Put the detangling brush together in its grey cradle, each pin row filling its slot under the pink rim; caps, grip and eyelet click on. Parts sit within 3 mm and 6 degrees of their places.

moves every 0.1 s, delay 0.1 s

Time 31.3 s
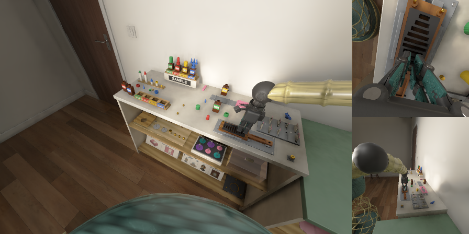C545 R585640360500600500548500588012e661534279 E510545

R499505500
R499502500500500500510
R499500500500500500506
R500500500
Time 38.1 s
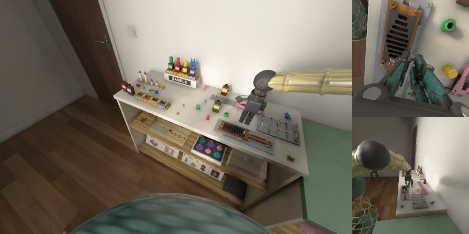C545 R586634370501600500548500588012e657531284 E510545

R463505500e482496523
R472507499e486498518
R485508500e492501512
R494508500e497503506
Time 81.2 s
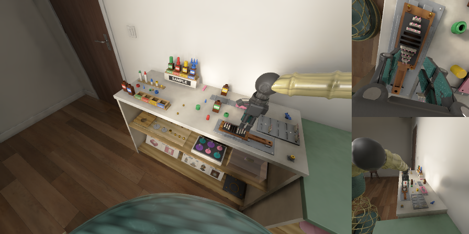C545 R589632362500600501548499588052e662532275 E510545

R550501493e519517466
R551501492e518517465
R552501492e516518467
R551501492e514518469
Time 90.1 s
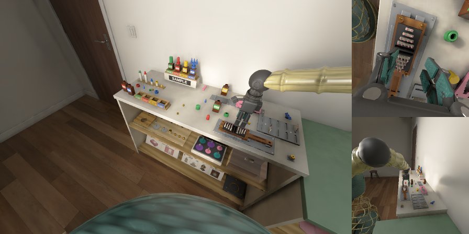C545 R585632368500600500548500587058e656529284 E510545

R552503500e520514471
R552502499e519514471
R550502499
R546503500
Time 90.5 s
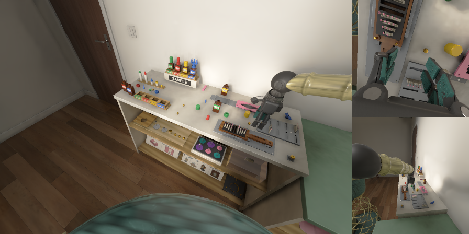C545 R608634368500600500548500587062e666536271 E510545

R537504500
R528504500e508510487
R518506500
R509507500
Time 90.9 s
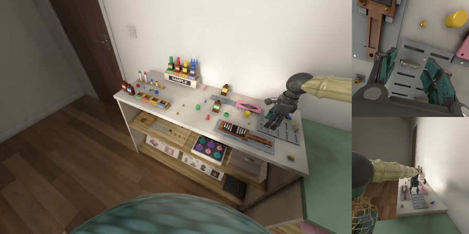C545 R624636368500600500549500587062e670541263 E510545

hold
R499500500
R499499500
hold
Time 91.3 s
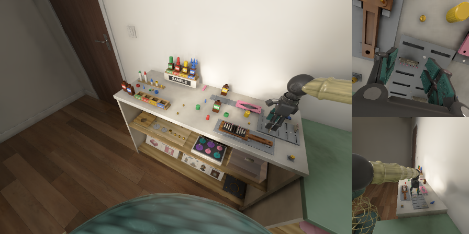C545 R625637368500600500548500587062e671542263 E510545

hold
R499502500
R499506499
R499510499
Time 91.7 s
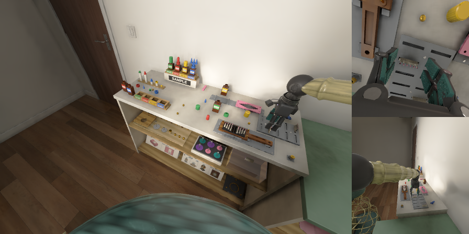C545 R625638368501600500548500587062e671542263 E510545

R499512500
R499511500
R499509500
R499506500501500501500
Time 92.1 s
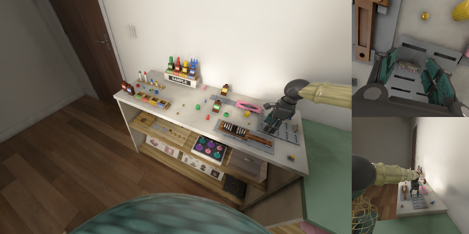C545 R625643367500600500549500587062e670543264 E510545

R499503500
R500501500
hold
R499500500500500499476
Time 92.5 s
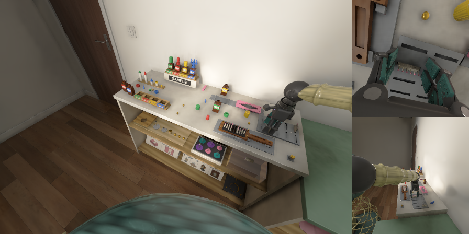C545 R625644368499600501549500587062e671544264 E510545

hold
hold
hold
hold
R499499500500500500491
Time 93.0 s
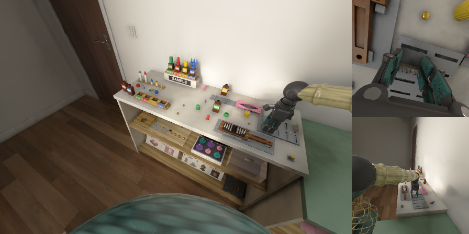C545 R625645368500600501549499587044e671543265 E510545

hold
hold
hold
R500494500
R498488499
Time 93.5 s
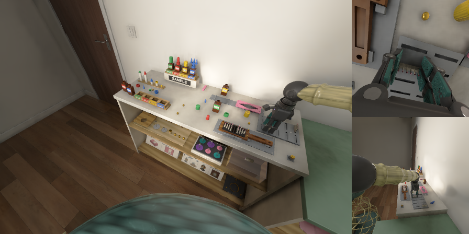C545 R625644368500600501549499587044e670543265 E510545

R486483499e498495501
R473482500e495492507
R460484500e491488514
R451486499
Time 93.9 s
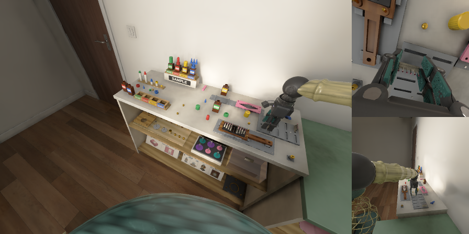C545 R619638368500600501549499587044e669541265 E510545

R447487499
R447488499e483483524
R447489499e482486525
R448492499e480485526
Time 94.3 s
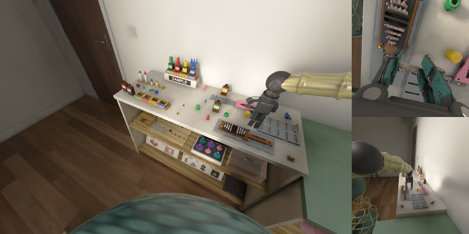C545 R597633367501600501548499587044e663533275 E510545

R450496499e479487527
R455502500e480491527
R472513500
R490522500
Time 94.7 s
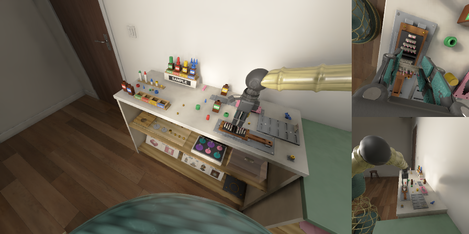C545 R576631367501600500549499587044e654527287 E510545

R500520500
R500512500
R499504500
hold
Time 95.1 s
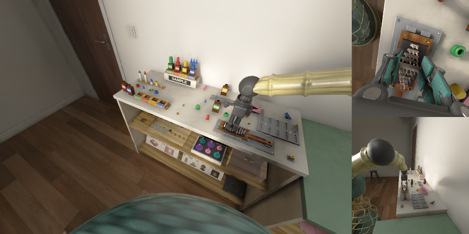C545 R573639367500600500548500587044e651529291 E510545

R501500500
R501500500
hold
hold
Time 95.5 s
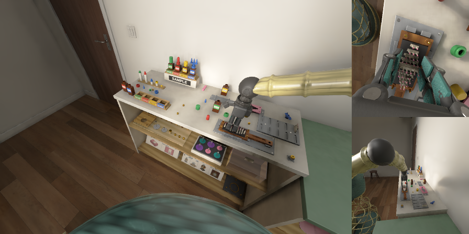C545 R573639367500600501548499587044e652529291 E510545

R499500500500499500500
R500502499
hold
R500502500
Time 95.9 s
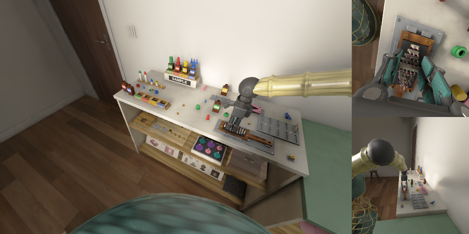C545 R573640366500600500548500588044e652529291 E510545

R499502500
R499503500
hold
hold
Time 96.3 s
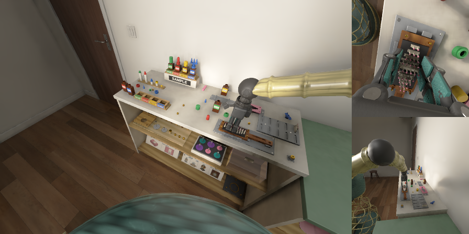C545 R573640367500600501548500588044e652529291 E510545

R500500500
R501499500
R501500500
R500501500
hold
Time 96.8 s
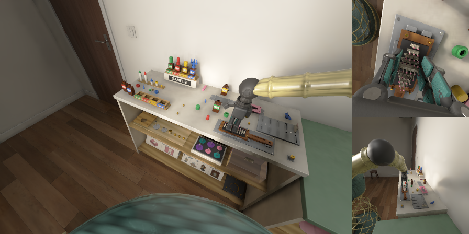C545 R574640367500600501548499588044e652529291 E510545

hold
hold
R499503500e502505501
R499507500
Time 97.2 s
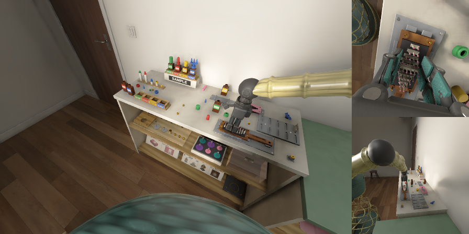C545 R574641367500600501548499588044e652530291 E510545

R500506500
R500502500500500500510
hold
hold
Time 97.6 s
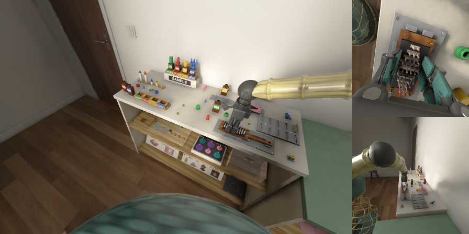C545 R574643367500600500548500588053e652531292 E510545

R499500500
R499499500
R499495499
R500488499
R502478500
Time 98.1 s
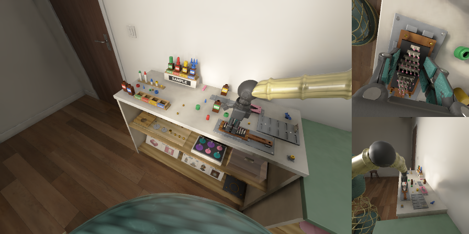C545 R573642367500600500548500588054e652531292 E510545

R507472500e505492486
R524479501e514501478
R543491501500500500503e521509472
R553499501e523514470
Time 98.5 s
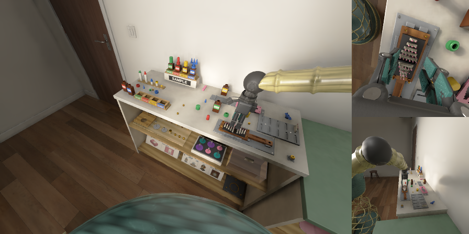C545 R579632367500600501548499588054e656528285 E510545

R554500501499500500504e521514471
R552501501e519514472
R551501501e516512474
R552501501e515513475
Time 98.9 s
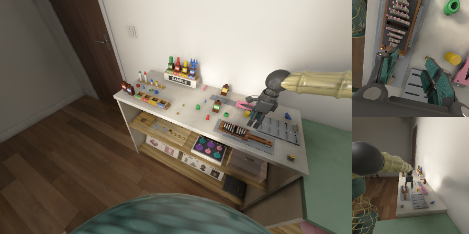C545 R602632367499600500548500588060e665535272 E510545

R553501502500501499503e513512477
R553502501e512513478
R552501501e510512481
R552501501e509511482
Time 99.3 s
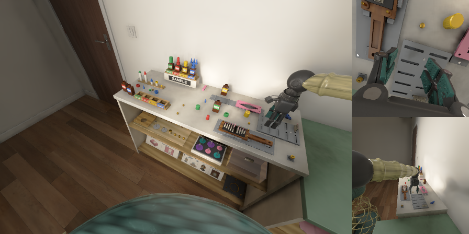C545 R625633368499600500548501588063e670541262 E510545

R551502501e508511484
R549503501e506510488
R545503501e505509490
R536504501
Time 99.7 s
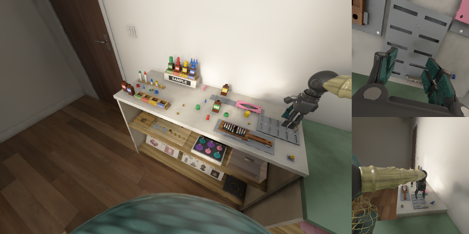C545 R648634368499600500548501588063e674546255 E510545

R527505501
R517505501
R508505501
R502503500
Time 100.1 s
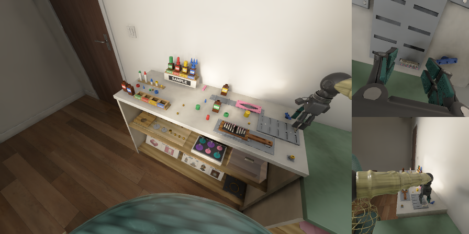C545 R661636369500600499548501588063e675548253 E510545

hold
hold
hold
hold
R499502500
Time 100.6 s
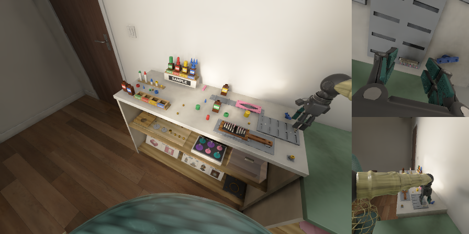C545 R661637369500600500548500588063e675548253 E510545

R499506500
R499510499
R499512499
R499511500
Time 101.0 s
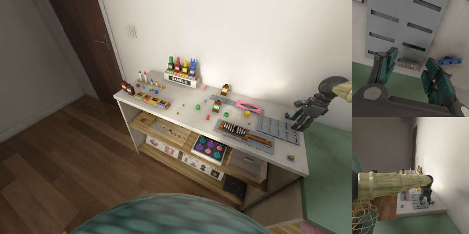C545 R661640369500600500548500588063e675549254 E510545

R499509500
R499506500
R499503500
hold
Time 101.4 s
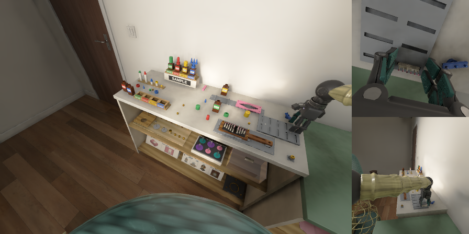C545 R661644369500600500548500588063e675550255 E510545

hold
R499499500501500500476
hold
hold
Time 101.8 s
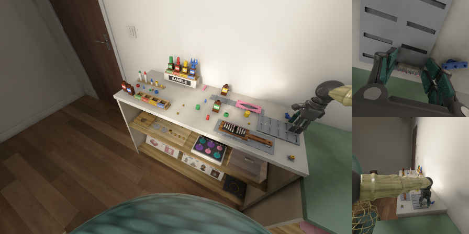C545 R661645369500600500548500588059e675550254 E510545

hold
hold
hold
R500499500500500500491
hold
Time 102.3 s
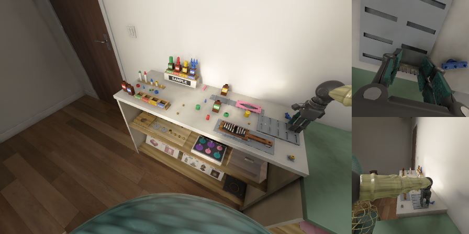C545 R661644369500600500548500588044e675550254 E510545

hold
R499500499
hold
hold
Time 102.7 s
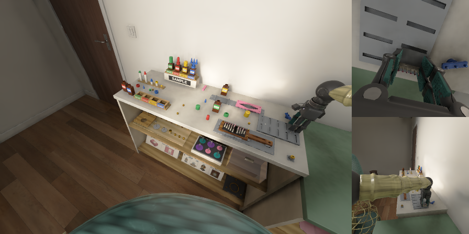C545 R661644368500600501548500588044e675550254 E510545

hold
R499494500
R497488500e500498498
R485483499e499496500
R471482499e498493501
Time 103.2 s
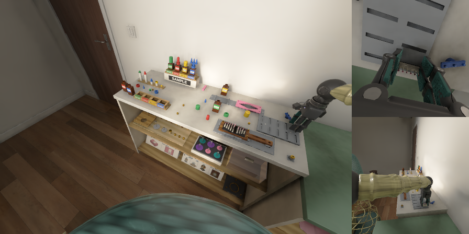C545 R661642368500600501548500588044e675549253 E510545

R458484499e496490506
R450488498499500500500e495489509
R447491498e494488511
R446492498e492486514
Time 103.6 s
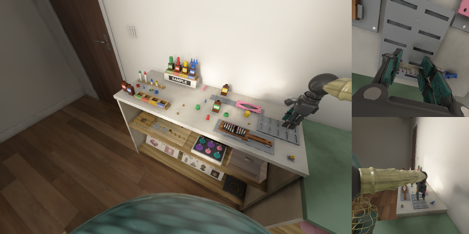C545 R645636368501600500548499588044e674546255 E510545

R445492498e491486516
R445491498e490486518
R446492498e488486521
R446493498e487485521
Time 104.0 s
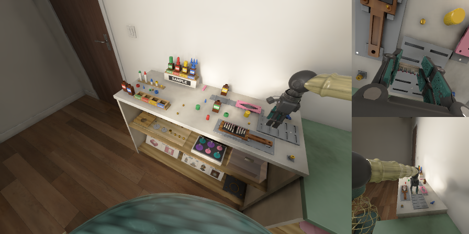C545 R621632367501600500548500588044e670539263 E510545

R445492498e485484523
R446492498e483484525
R445492498e481483526
R447494499e480485527
